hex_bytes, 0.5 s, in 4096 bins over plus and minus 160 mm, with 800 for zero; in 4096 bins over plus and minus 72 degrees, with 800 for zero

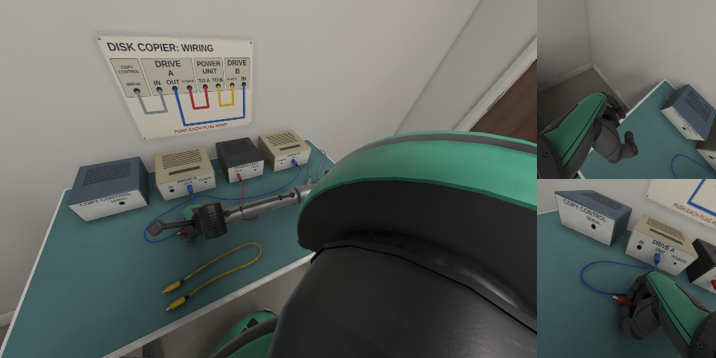R -203 518 276, -28 95 -12, -43 -1 90, 3, tips 18 34 106, 18 62 108, 7 43 74, -10 41 66, -22 39 60. L -493 332 69, 37 64 68, 90 -43 -8, 15, tips 17 -25 106, 17 -68 108, 6 -43 74, -10 -40 66, -21 -39 59. Base. Head -50 40. Camera 513, 6 70 71, 100 -8 0

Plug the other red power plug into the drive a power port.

800800800800800800FF58098227FA800800800800800800800800800800800800800800800800800800D6A800800800800800800800800800800800800800800800800800800800800
